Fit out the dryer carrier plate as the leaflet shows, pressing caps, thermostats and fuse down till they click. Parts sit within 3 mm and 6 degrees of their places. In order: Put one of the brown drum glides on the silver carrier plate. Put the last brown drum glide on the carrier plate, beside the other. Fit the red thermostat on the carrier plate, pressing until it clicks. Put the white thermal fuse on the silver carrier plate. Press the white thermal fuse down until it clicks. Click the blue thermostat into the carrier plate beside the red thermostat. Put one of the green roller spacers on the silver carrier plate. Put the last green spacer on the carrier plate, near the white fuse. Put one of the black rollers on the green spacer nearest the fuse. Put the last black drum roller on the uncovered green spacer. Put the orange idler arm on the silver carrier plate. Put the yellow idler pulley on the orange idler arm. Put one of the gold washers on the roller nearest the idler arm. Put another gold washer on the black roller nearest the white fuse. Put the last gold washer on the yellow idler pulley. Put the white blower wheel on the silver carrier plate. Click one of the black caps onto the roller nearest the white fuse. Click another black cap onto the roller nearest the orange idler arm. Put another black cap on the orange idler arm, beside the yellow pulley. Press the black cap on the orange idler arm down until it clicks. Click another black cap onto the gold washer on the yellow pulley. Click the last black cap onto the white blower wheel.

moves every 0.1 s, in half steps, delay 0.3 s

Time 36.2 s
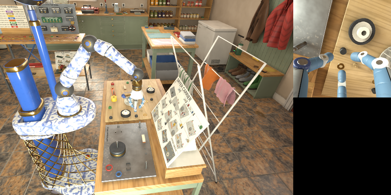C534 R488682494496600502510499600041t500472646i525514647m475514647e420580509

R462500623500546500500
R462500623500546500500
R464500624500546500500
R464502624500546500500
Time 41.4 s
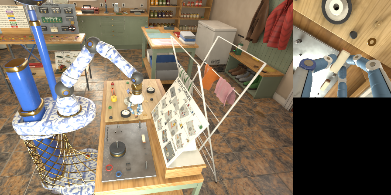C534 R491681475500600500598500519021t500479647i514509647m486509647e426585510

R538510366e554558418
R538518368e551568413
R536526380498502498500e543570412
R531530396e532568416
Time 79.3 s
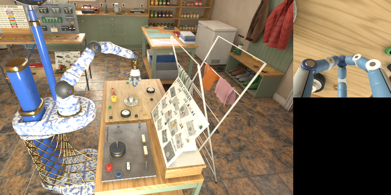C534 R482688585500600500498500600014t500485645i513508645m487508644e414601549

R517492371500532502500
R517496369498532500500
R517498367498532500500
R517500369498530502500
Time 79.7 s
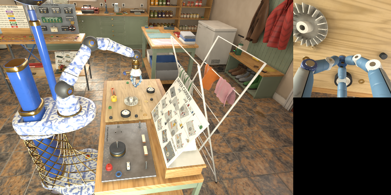C534 R485680564500600501519499598014t500485645i513508645m487508644e412591540

R517498369498530502500e516488466
R517498371498532500500e517492468
R515500371500532500500e520494467
R511500368500530500500
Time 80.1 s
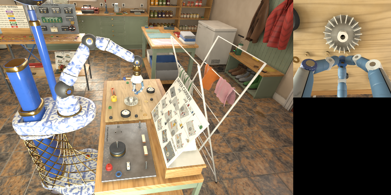C534 R489680536500600500541500591014t500485645i513508645m487508644e413585530

R507500367498530500500
R503498369498532500500
R499500368498532500500e526504464
R497500370500532500500e528506464
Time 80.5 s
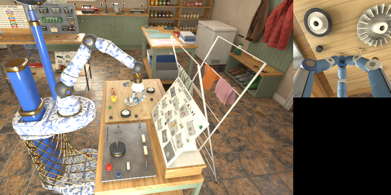C534 R491680508500600501561499580014t500485645i513508645m487507644e417583523

R493500369498532500500
R489498369498532500500
R485500370498530500500
R480500371500530500500e532514451
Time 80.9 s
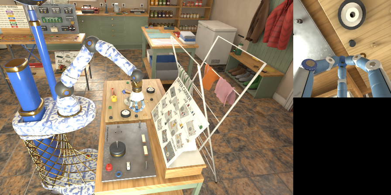C534 R491680480500600501578499563014t500485645i513508645m487507644e423584514

R478500371500532500500
R478498371498532500500
R476498371498530500500t500521487i473483479m526485480
R476500371498530500500e531530434
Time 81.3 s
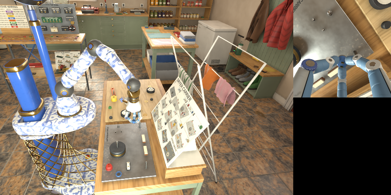C534 R487680452500600501590500544014t500485645i513508645m487507644e429585503

R478500371498532500500e532536430
R478504371498532500500e529540422
R477506369498532500500e524542413
R477512369498532500500e519550408
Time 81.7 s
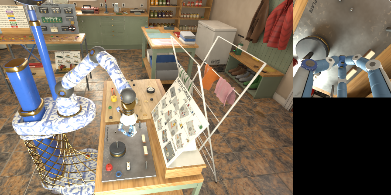C534 R481680425500600501597500523014t500485645i513508645m487508644e435590490

R478518373498530498500e513556405
R480526385498528498500
R483530402498524498500
R488528433498518498500
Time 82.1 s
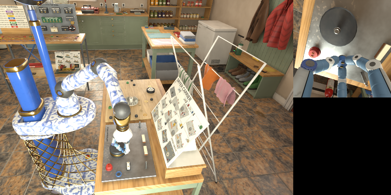C534 R476682398499600500600501499014t500485645i513508645m487508644e440600471

R494522461498512500500
R499512484
hold
R500500500498500498500
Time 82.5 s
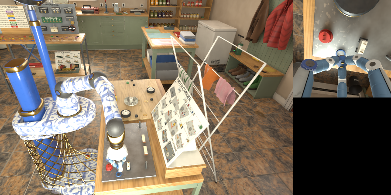C534 R472688380500600501599501484014t500485645i513508645m487508644e440611454

hold
hold
R500512500
R500524502502500500500i473482478
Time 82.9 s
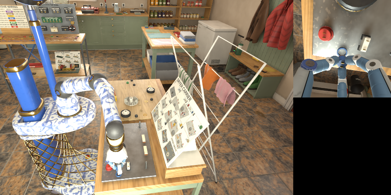C534 R472689379500600500598500482014t500485645i513508645m487508644e440613453

R498532502
R498530502
R500524502
R500520500
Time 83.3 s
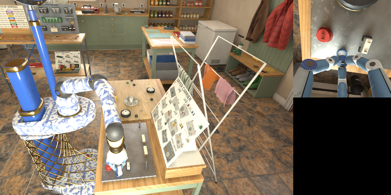C534 R472692379500600501598500482014t500485645i513508645m487508644e441614452

R500518500
R500516500
R500520500
R500524500
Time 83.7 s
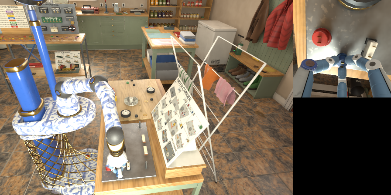C534 R472697379500600501598500482014t500485645i513508645m487507644e441615452

R500524500i473485480
hold
hold
R500512500
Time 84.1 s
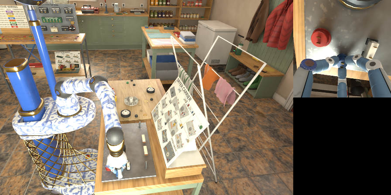C534 R472698379500600500598500483014t500485644i513508644m488507644e441616452

R500502500502500502500t500516492i479487487m520488487
R500500500t500506497i492495496m508495496
Rt500499500i500499500m501500500
Ri501501500m499500500
Rt500499499m500500499
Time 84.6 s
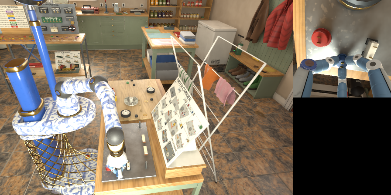C534 R472698379500600501598501483015t500485644i513508644m487508644e441616452

Rm500500499
R500498500
R500482500i499499499
R501460504t500498500i501500499m499501500e498486510
R505434529500492500500e499464532
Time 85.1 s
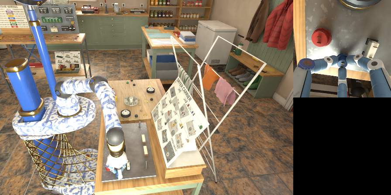C534 R472698379499600501598501482019t500482644i515509645m485509644e441616451

R510422560500484500500t500496502i504502501m496502502e497442556
R517432596500480500500t500496502i505503502m495502502e495432582
R521454621502480500500t500496502i505503502m495502502e494434600
R525476636502480500500t500497501m496502501e491442604
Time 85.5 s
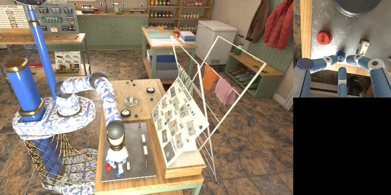C534 R473688383500600501599500486021t500481644i516509644m485510644e441612454

R524488638502478502500t500498501i502501501e486450601
R524494640502478502500t500498501e480458596
R524498638502478502500e475464589
R524500638502480502500e472470583
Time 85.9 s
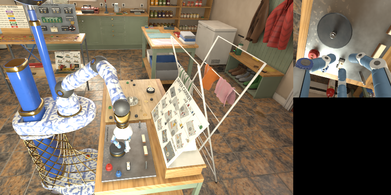C534 R478679411500600500600500503032t500476646i521512646m479512646e439595479

R524500638502480502500e469474576
R524498638502478500500e468478572
R525498636500478500500e469484568
R522498637502480500500e468488562
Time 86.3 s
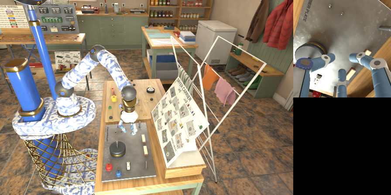C534 R483679436500600500599500516034t500475647i521512646m479512646e435590493

R518500637502480502500e469490556
R512498636502478500500e465490553
R506500637500478500500
R498500637500478500500
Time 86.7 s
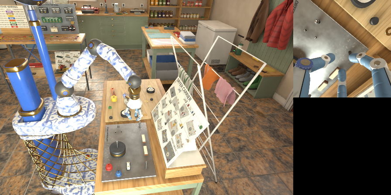C534 R489678465500600500595500531034t500475647i521512646m479512646e428586508

R494498637502480500500
R488498636502480500500e464496545
R482500637502478500500e464500547
R476500636502478500500
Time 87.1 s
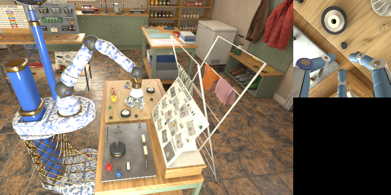C534 R490678494500600500589500545034t500475647i521512646m479512646e420584519

R470500633500480500500
R466500632500480500500
R466500632502478500500e468508537
R464500632502478500500e471514540
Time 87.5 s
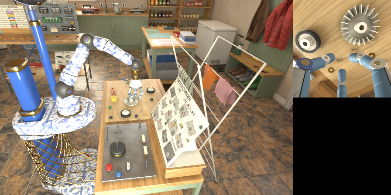C534 R486678523500600500581500558034t500475647i521512646m479512646e412583529

R464500632502480500500e475518541
R464498632502480500500e479522539
R464500632500480500500e483526542
R464504632500478500500e489532545
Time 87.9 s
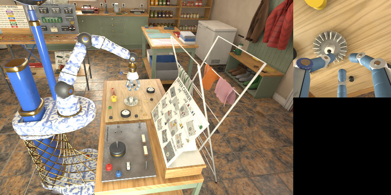C534 R479678552500600500571500570034t500475647i521512646m479512646e405585537

R466510632502478500500e493540545
R467520630502480500500
R467528628502480500500
R471540615502480498500
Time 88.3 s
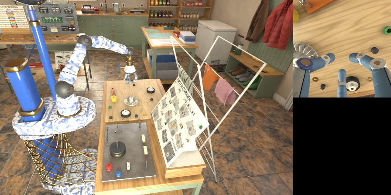C534 R472679580500600499560501580034t500475647i521512646m479512646e401590546

R477548593502484498500
R486542563502488500500
R492532535502492500500
R500518512
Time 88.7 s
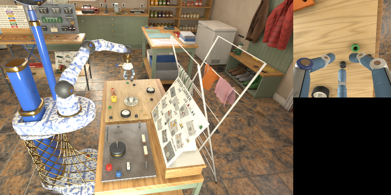C534 R465686606500600499547501588034t500475647i521512646m479512646e402602556

R499506504
hold
hold
R502508498
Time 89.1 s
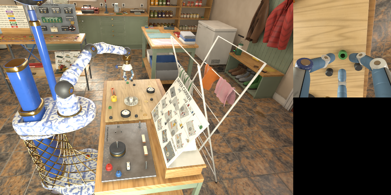C534 R463691613500600499543501590034t500475647i521512646m479512646e404610560

R502520500
R502532502
R500536502e496518512
R500532500
R500522500t500503500i498499500m501499501
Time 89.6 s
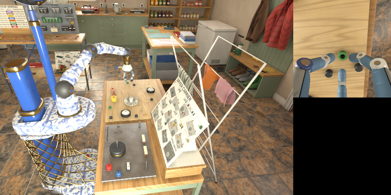C534 R463693613500600500543500590034t500475647i521512646m479512646e404610561

R500510500t500506500i496498500m503498501
hold
Rt500506500i496497500m505497500
Rt500504500i496497500m505497500
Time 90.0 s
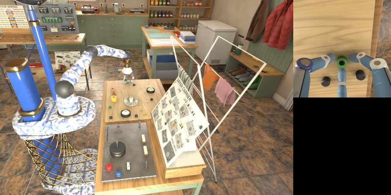C534 R463700613500600500543500590033t500475647i521512647m479512646e404614562

Rt500503499i498498499m504498499
Rt500509496i490494495m511494494
Rt500514493i483490490m518490489
R500498498t500513494i484491492m516491491
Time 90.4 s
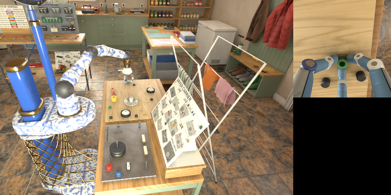C534 R463700613500600500543500590021t500483647i517509647m483510647e404614563

R501484496t500511494i485492492m514491492
R504466488500504500500i486493493
R510456453500510500500t500511495
R518458416500514500500t500511495
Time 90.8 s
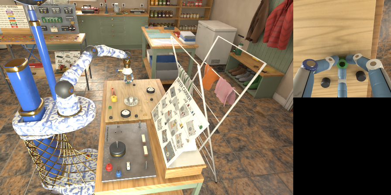C534 R463700613500600500543500590018t500484646i515508646m485509646e404614562

R524464388500516500500t500512495i485492492m515491492
R526474377500518500500e493438456
R527482371500520502500e497448457
R528484367498520502500t500511494i487492492
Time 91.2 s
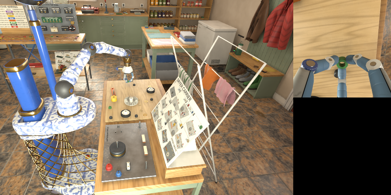C534 R465693604500600500549500587018t500484646i515509646m485508646e402605558

R528488367498520500500t500510495i487492493m514492493
R527488369498520500500i488492493m513492493
R527488369498520502500e515472460
R529490369498520502500e518478462
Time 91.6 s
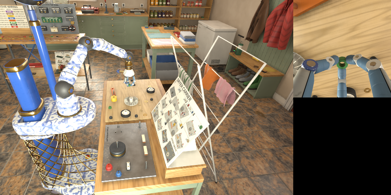C534 R471688577500600501560499580018t500484646i515509646m485509646e402593548

R529490371498520500500e521482461
R527490369498520500500e524484461
R527488371498520500500e528488462
R529490371498520500500e532492463
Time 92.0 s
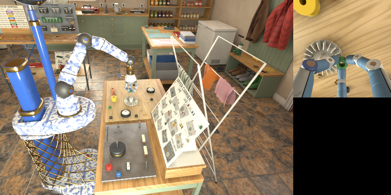C534 R477686550500600501571499570018t500484646i515508646m484509646e404586538

R529490371498520500500e535498461
R529488371500520500500e539502462
R529488371500520500500
R529490373498518500500
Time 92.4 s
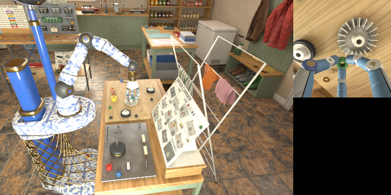C534 R482684522500600500581499559018t500484646i515508646m484508646e410583530

R529490371498518500500
R527488373498520500500e549518457
R525490382498518500500e547522459
R523492398498516500500e543522460
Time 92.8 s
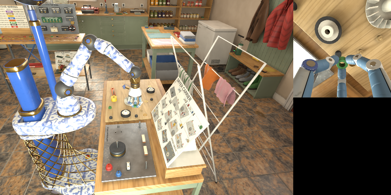C534 R488681495500600501588500547018t500484646i515508646m484508646e419583521

R518494428500512500500e531516469
R509496455500506498500e517510481
R505496479498502498500e506504491
R501498494
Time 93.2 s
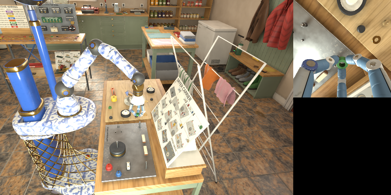C534 R493679470499600500594500535018t500484646i515508646m484508646e429588511

hold
hold
hold
hold
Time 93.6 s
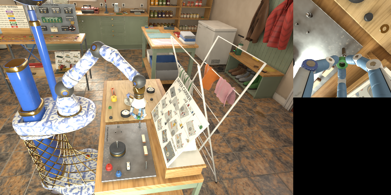C534 R494679464500600500595500533018t500484646i515508646m484508646e431589508

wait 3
R502506500
R506512501
R508518499498500502500
R508520499
R506520501
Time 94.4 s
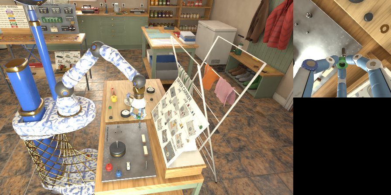C534 R494679464500600500595500533018t500484646i515508646m484508646e431589508

R502520500
R500520500
R500518500
R500516500
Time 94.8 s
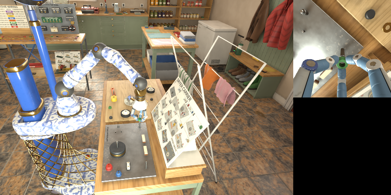C534 R496683464499600499595501533018t500484646i515508646m484508646e434592509

R500516500
hold
hold
R498500500
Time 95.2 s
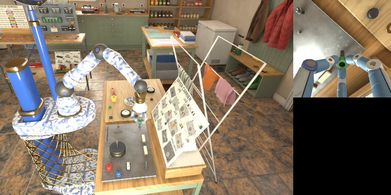C534 R496687464499600499595501533018t500484646i515508646m484508646e435593508

hold
R500502500
R500510500
R500524500
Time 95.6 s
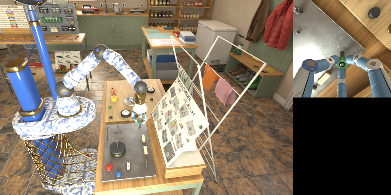C534 R496689464499600499595501533018t500484646i515508646m484508646e436593508

R500538500
R500544500
R500536500e515520507
R500524500498502500500t500508496i491494495m511494494e511514508
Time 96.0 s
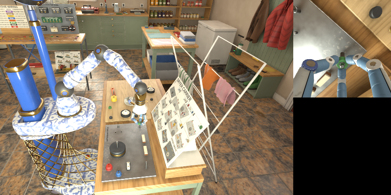C534 R496691464499600499595501533018t500484646i515508646m484508646e436594508

Rt500503499i497498499m504498499e505506505
R498502500500500500500t500499500i501500500m499500500
Rt500499500i501501500m499501500
Rt500498500i501501500m498501500
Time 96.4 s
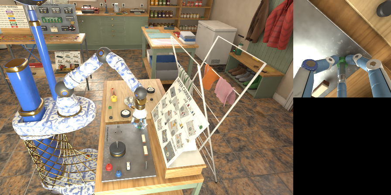C534 R496699464499600498595501532018t500484646i515508646m484508646e440598509

Rt500498500i502501500m498501500
Rt500495500i504502500m496502500
Rt500495500i504502500m495503500
hold
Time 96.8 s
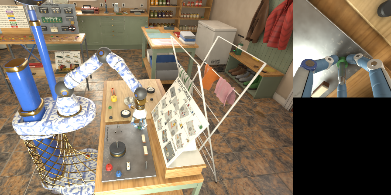C534 R496699464499600498595501532022t500482646i516510646m483510646e439598509

Rt500498500m496502500
R500498500
R500482500m500501500
R500462500m502499500
